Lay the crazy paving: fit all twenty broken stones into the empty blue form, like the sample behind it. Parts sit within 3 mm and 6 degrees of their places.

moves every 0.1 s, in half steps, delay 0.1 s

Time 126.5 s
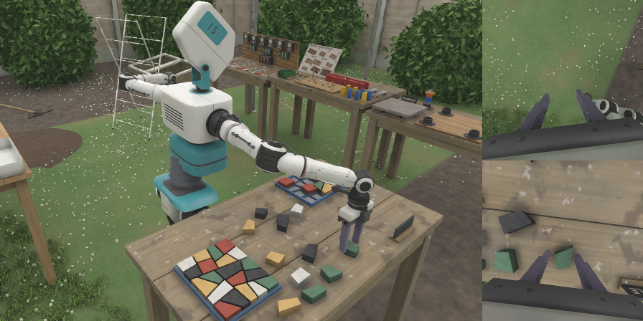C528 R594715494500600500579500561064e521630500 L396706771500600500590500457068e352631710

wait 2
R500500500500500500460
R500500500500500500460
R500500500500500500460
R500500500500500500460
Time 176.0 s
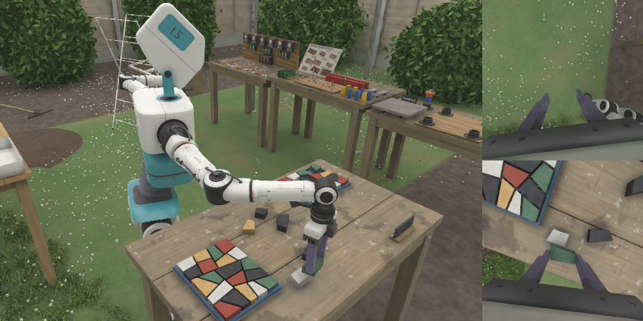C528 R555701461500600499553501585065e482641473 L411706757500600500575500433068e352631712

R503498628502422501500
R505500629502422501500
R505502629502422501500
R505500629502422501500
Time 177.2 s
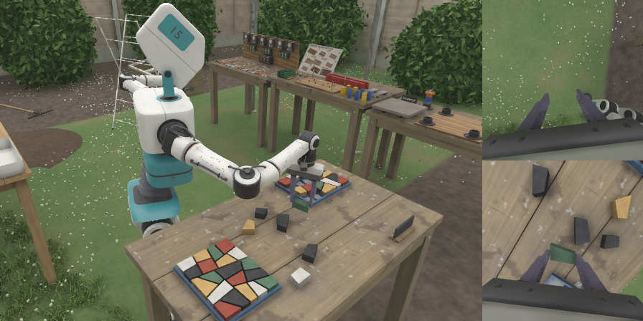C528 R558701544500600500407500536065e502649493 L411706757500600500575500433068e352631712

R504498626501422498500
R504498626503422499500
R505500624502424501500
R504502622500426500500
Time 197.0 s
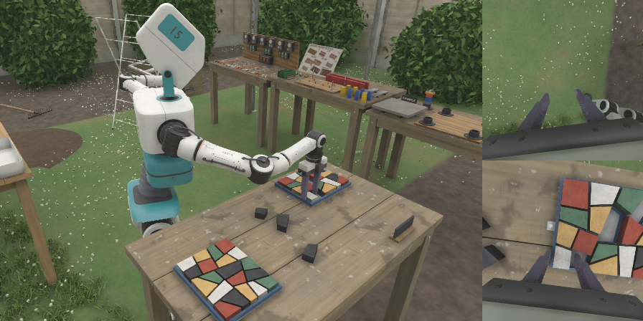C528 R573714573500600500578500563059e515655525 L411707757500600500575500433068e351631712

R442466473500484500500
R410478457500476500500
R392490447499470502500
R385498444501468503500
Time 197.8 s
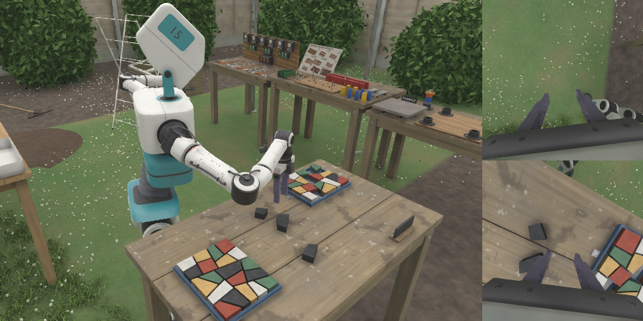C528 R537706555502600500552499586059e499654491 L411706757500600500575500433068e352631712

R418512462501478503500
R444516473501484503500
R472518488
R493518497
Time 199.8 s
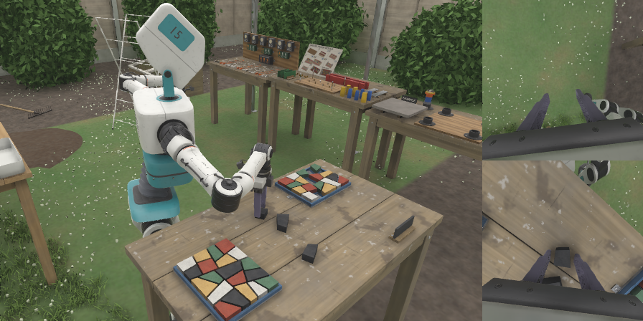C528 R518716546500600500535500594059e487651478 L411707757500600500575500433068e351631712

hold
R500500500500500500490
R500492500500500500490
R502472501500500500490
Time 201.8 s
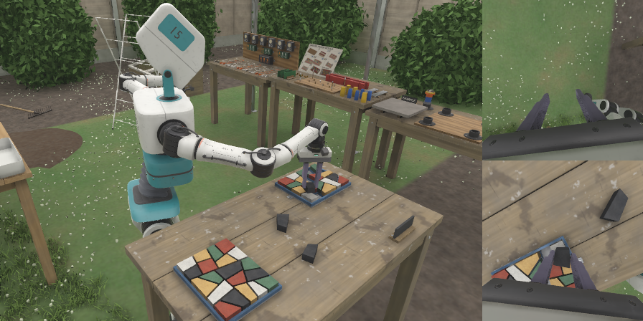C528 R574701572499600500401499486040e517646525 L411706757500600500575500433068e351631712

R545514517500454496500
R523516508502476496500
R508516501
R503510499
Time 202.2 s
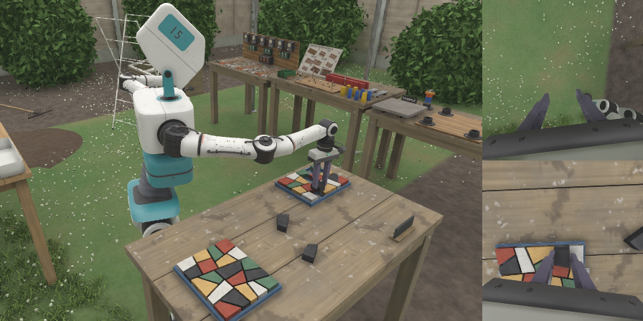C528 R584704576500600500412500452040e518642539 L411707757500600500575500433068e351631712

hold
R500500500
hold
R499502502
R498508504
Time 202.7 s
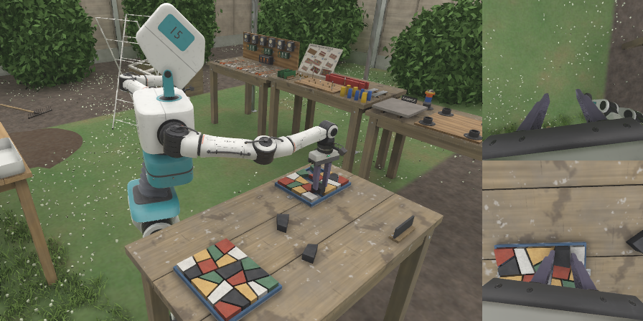C528 R584705576500600500413500451040e518643540 L411707757500600500575500433068e351631712

R498516506500498500500
R498526504
R499532502
R500526500
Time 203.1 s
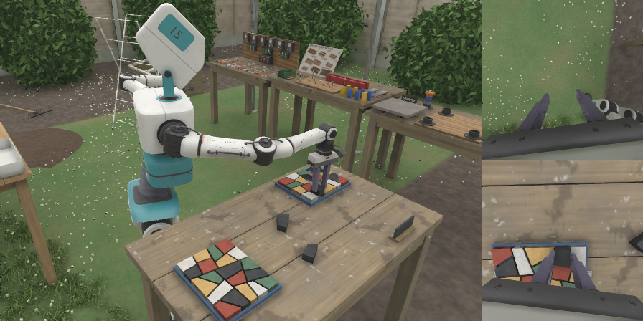C528 R584708577500600500413500451040e518645540 L411707757500600500575500433068e351631712

R500514500
hold
hold
hold
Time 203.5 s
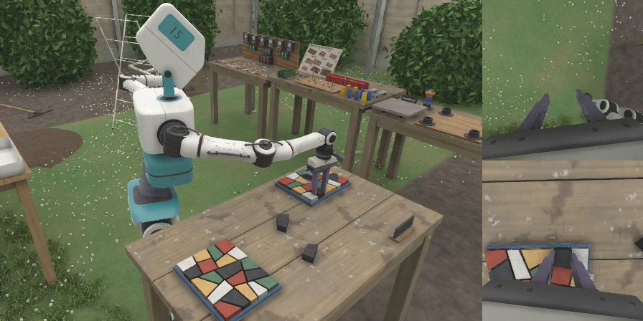C528 R584712577500600500413500451040e518646540 L411707757500600500575500433068e351631712

R500500500500500500537
hold
hold
hold
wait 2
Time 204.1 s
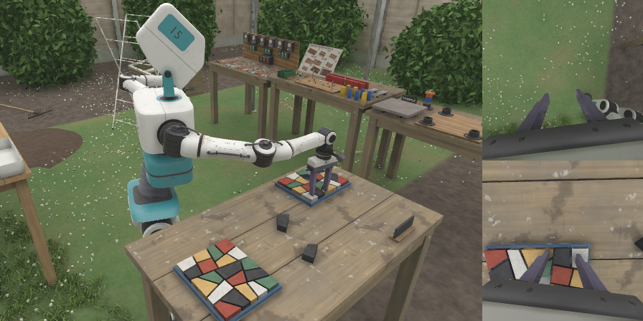C528 R584712577500600500413500451066e518646540 L411707757500600500575500433068e351631712

hold
hold
R498494495500502500500
R492478483500506500500
R483468464500514500500
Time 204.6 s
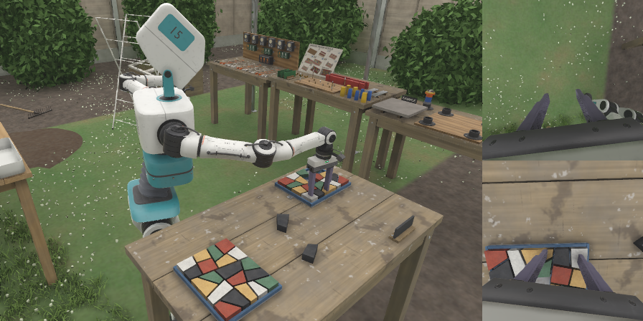C528 R583711576500600500412500452077e518646540 L411707757500600500575500433068e351631712

R469474432500528500500
R456486405500538500500
R448494388499544502500
R445498385501548503500
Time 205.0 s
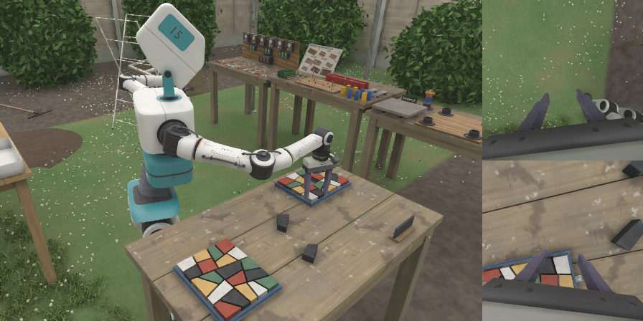C528 R577707563501600500405501468077e515648520 L411707757500600500575500433068e352631712

R444502384501548503500
R444502382501548503500
R444500382499548502500
R445500385499546502500
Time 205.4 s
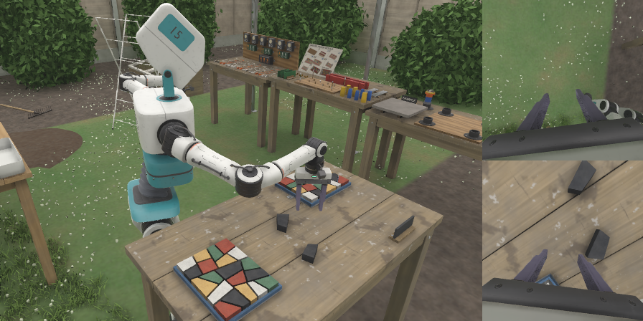C528 R564706535501600500400501508077e504649495 L411707757500600500575500433068e351631712

R445500385499546502500
R445500385501548503500
R445500385502548501500
R446500383500546500500
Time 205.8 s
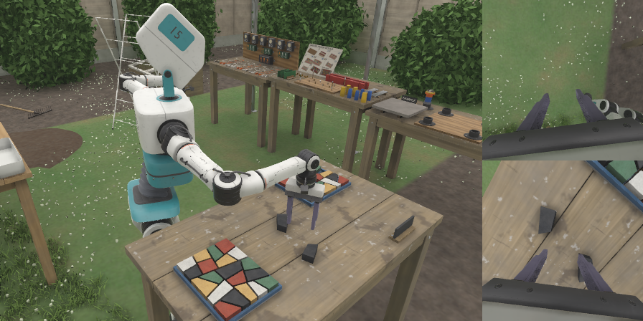C528 R552706510500600500410500543077e487644477 L411707757500600500575500433068e351631712

R445500385499546502500
R445500385499546502500
R445502385500546500500
R445500385500546500500
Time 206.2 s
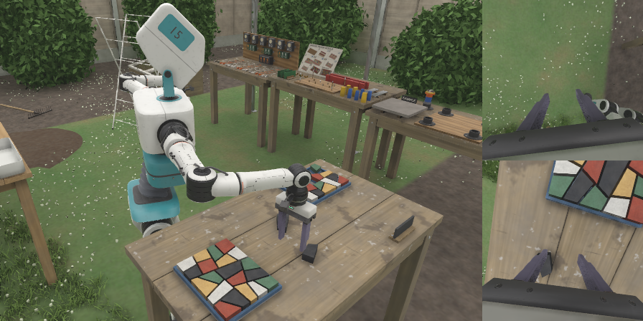C528 R540706484500600500430500571077e470635466 L411707757500600500575500433068e351631712

R445500385499546502500
R448500384500548500500
R448500384500548500500e455480494
R446500383500546500500e460486496
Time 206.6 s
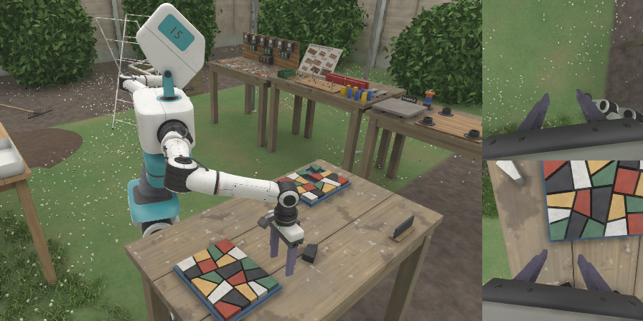C528 R528707459500600500460500592077e456625463 L411707757500600500575500433068e351631712

R445500385500546500500
R445500385497546501500
R447500386497546501500
R447500386499546502500
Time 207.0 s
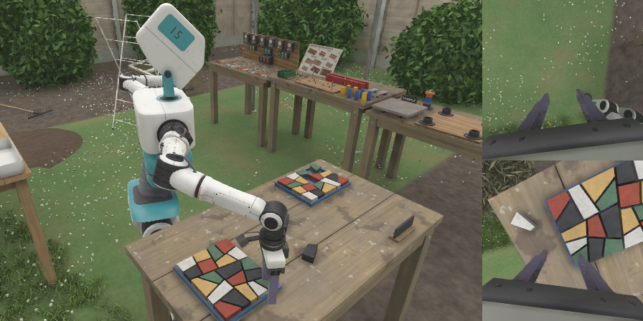C528 R518707437500600501489499599077e449622463 L411707757500600500575500433068e351631712

R448502388500544500500
R454506399498540499500
R464510421497532501500
R477516448497520501500
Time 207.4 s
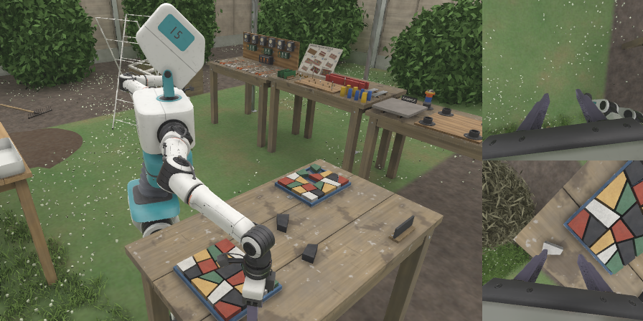C528 R507707413501600501522499597077e452625463 L411706757500600500575500433068e352631712

R491518476497510501500
R498516495
R500508500
hold
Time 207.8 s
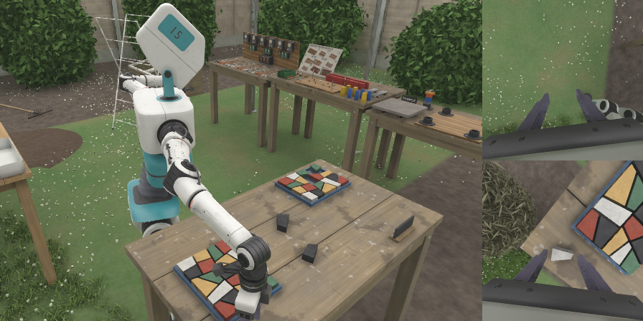C528 R504711407500600500532500595077e456628463 L411707757500600500575500433068e351631712

hold
R501512498
R501522498
R503524499
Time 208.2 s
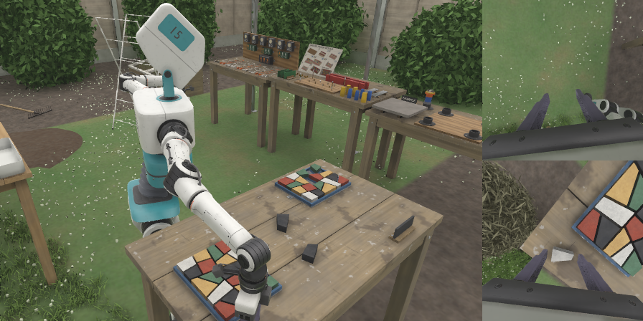C528 R504712406500600500532500595077e457629463 L411707757500600500575500433068e351631712

R500518500
R500510500
hold
R500500500
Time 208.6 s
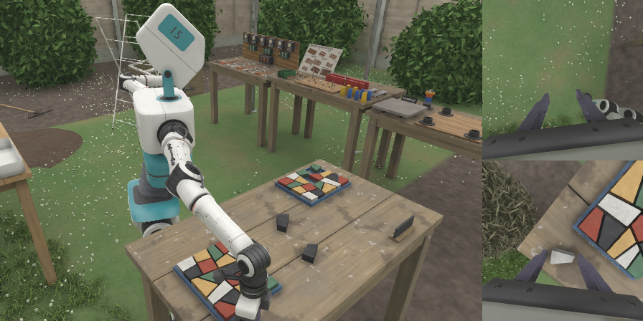C528 R504716406500600500532500595077e458630463 L411707757500600500575500433068e351631712

hold
R500500500500502500460
R500500500500502500460
R500500500500500500460
R500500500500500500460
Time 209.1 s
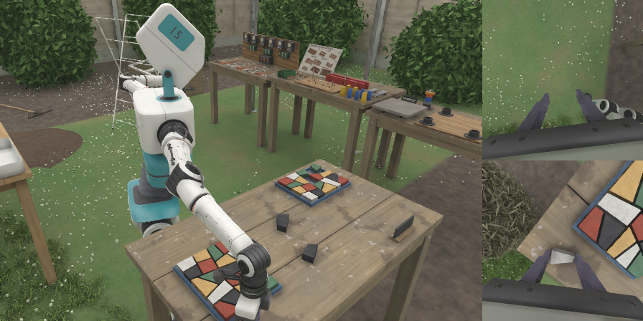C528 R504716406500600500533500594062e458630463 L411707757500600500575500433068e351631712

R498496499500500500490
R500484500500500500490
R500468500500500500490
R500454500
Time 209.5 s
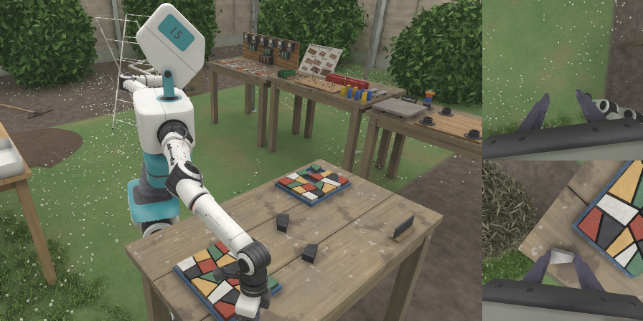C528 R504713406500600500533500595058e458629463 L411706757500600500575500433068e351631712

R498446499
R499450502
R499460502e493496497
R502478501
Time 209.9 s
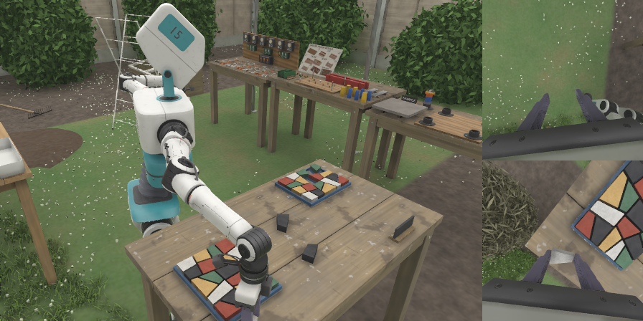C528 R504703406500600500533500595058e455626463 L411707757500600500575500433068e351631712

hold
hold
hold
hold
B504500505
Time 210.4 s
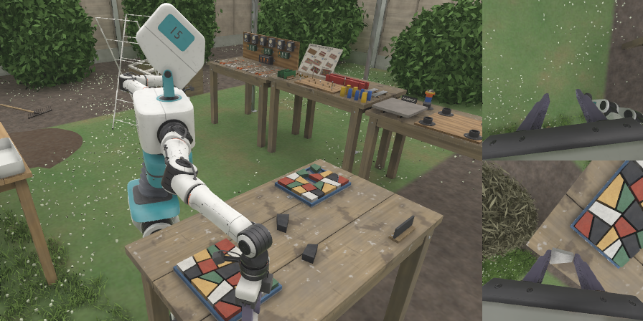C528 R504701406500600500533500595058e455626463 L411706757500600500575500433068e351631712

B517500519
B533501535
R508500506 L503502503 B544502547
R507500505499498502500 L501502503 B545502549
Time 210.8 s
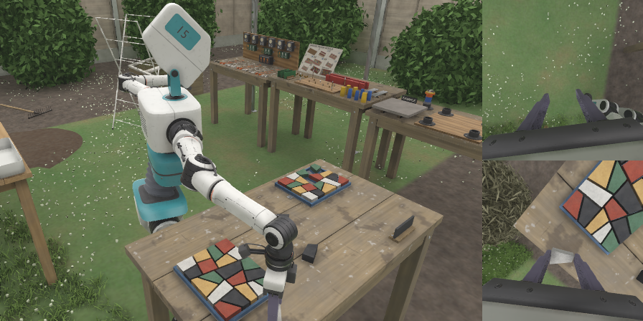C528 R526701417500600500526500597058e468626468 L408706760500600501579500439068e352631711

B538501542
B523501526
L499500497
R493498495 L499500497
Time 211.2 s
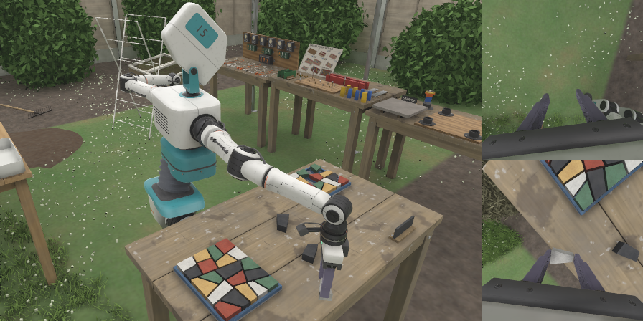C528 R558702436499600499514501599058e498626482 L403707765500600500585500448068e352631709

hold
hold
hold
hold
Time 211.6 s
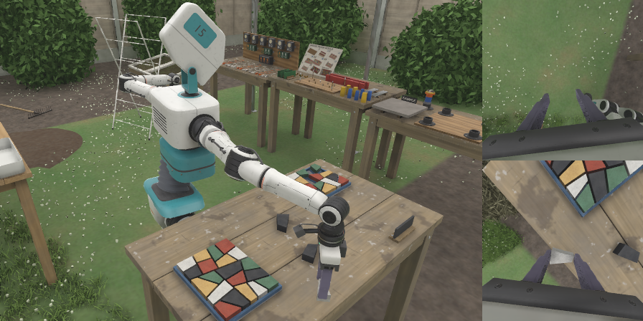C528 R556701435500600500515500599058e497626482 L403707764500600500585500447068e352631709

hold
R506498522500492500500
R511498550500482500500
R517498581500472500500
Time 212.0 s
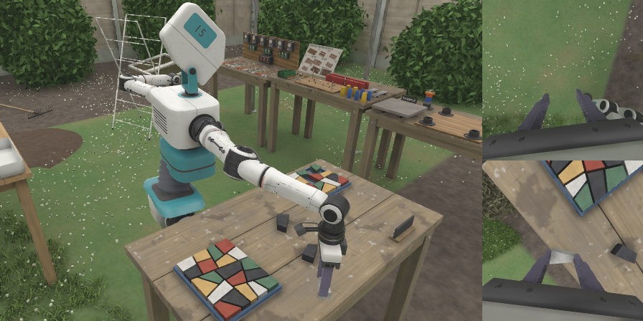C528 R556701437500600500513500599058e496626482 L403706764500600500585500447068e352631709

R523498604500462500500
R528498621502456501500
R528500627502454501500
R529500628502454501500e502504501
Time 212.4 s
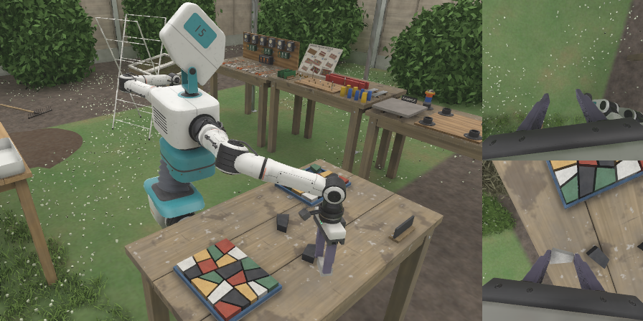C528 R562701461500600499482501598058e490620481 L403707764500600500585500447068e352631709

R529500628503454499500
R529500630503454499500
R528500627502454501500
R529500628502454501500
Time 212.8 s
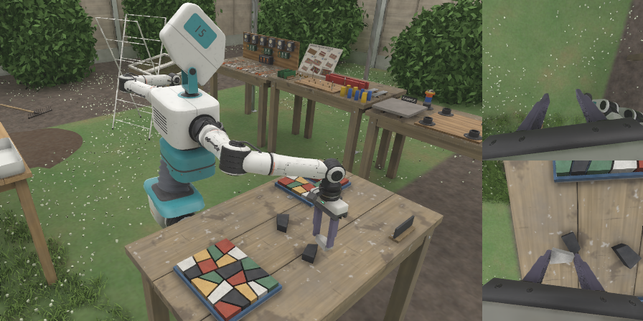C528 R568701489500600499449501586058e493622481 L403707764500600500585500447068e352631709

R529500628502454501500
R529500628502454501500
R529500628500454500500
R529500628500456500500
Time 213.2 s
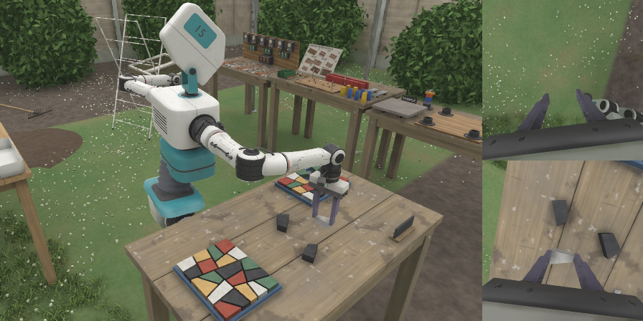C528 R574701517500600499422500563058e504629485 L403707764500600500585500447068e352631709

R530498626503456499500
R528498626503454499500e575550559
R528500627500454500500e577544573
R529500628500454500500
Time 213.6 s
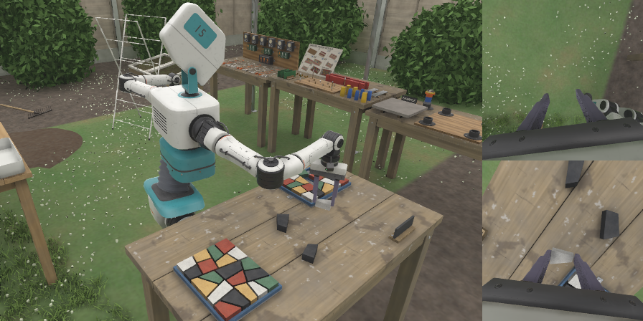C528 R581701545500600500406500533058e521641495 L403706764500600500585500447068e352631709

R529500628500454500500
R528500626501454498500
R529500628501454498500
R529500628501454498500
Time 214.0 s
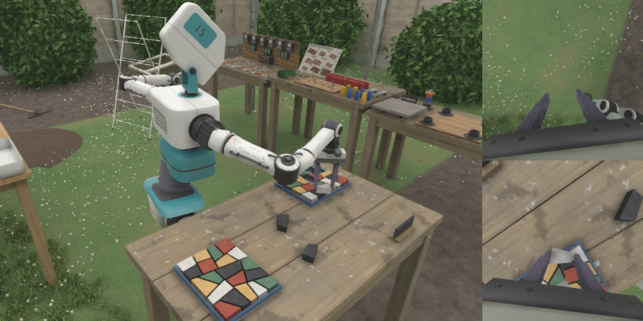C528 R587701572500600499400500499058e536649515 L403707764500600500585500447068e352631709

R529500628501454498500
R528500627501454498500
R528498627503454499500
R529500624503456499500
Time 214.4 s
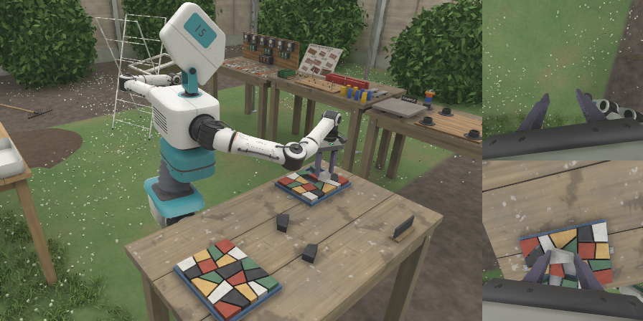C528 R592701597500600499405500469058e546650541 L403707764500600500585500447068e352631709

R528502617501458498500
R522508595501466498500
R516514568501476498500
R512518533501488498500
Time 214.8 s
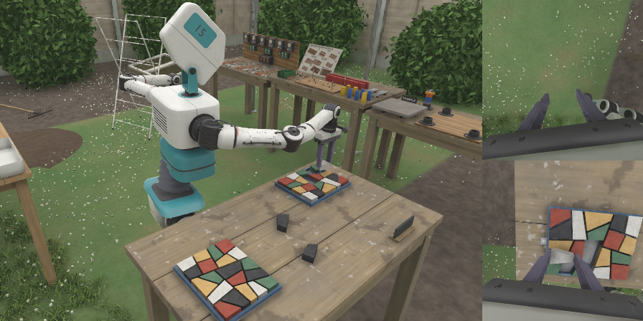C528 R598702623499600499420499440058e546645568 L403707764500600500585500447068e352631709

R507516509
R502510501
hold
hold
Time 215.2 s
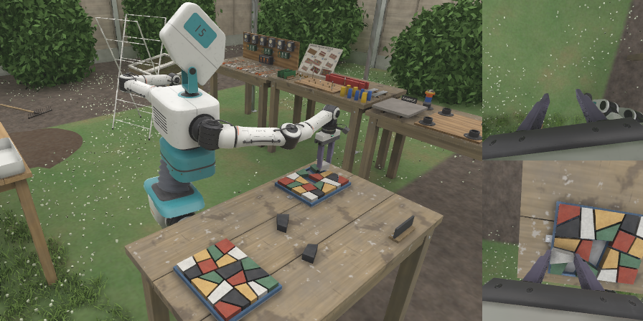C528 R599705626500600500422500437058e545644574 L403707764500600500585500447068e352631709

hold
R496502500500502500500
R493508501500504500500
R495524502
R499536502
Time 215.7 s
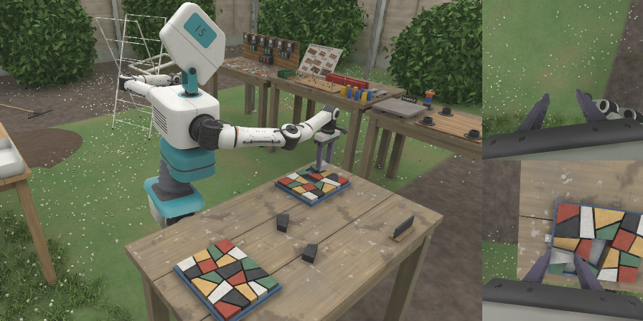C528 R598706626500600500421500438058e545645573 L403707764500600500585500447068e352631709

R499530502
R500518500
hold
R500502500
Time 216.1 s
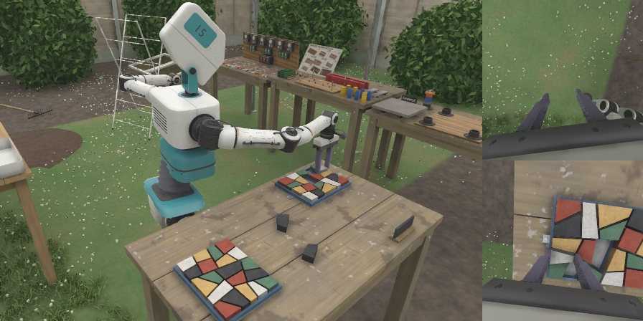C528 R598712626500600500421500438058e545648573 L403707764500600500585500447068e352631709

hold
hold
R500500500500500500510
hold
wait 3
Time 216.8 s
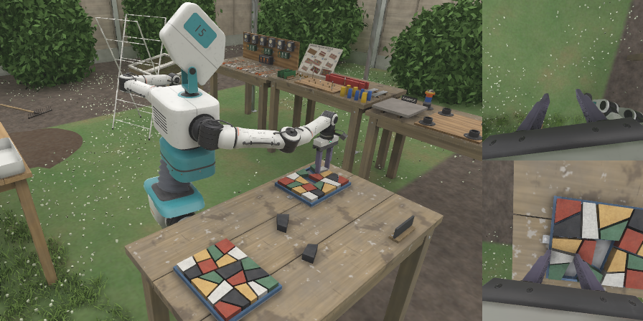C528 R598712626500600500421500438058e545648573 L403707764500600500585500447068e352631709

hold
R499496497
R492482488500504500500
R481470472500508500500
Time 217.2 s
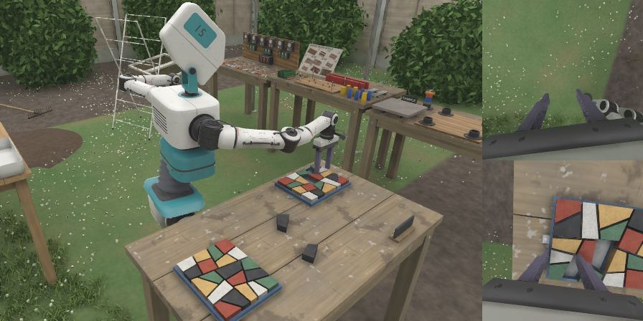C528 R598712626500600500421500438068e545648573 L403707764500600500585500447068e352631709

R465472441500516500500
R450482415502524501500
R438492397502528501500
R431498387499530502500
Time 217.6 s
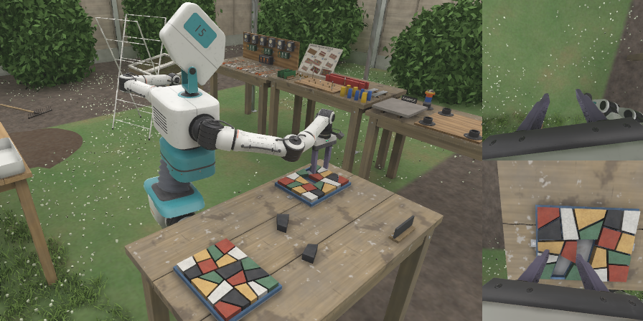C528 R591707615501600500415501448068e547650554 L403707764500600500585500447068e352631709

R426502383498532504500
R426502383501532503500
R427500381501532503500
R427500381498532504500
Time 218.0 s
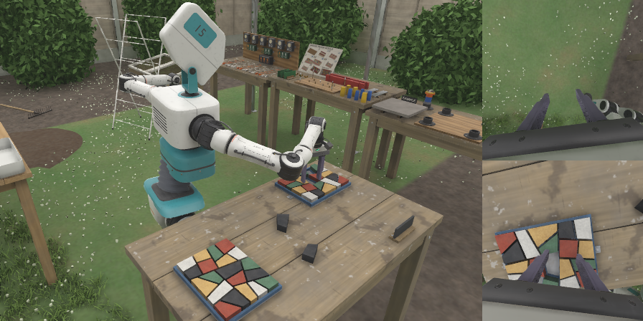C528 R576706590502600500405502469068e540653524 L403707764500600500585500447068e352631709

R426502383498532504500
R428502384499532502500
R428500384501532503500
R426500383501532503500
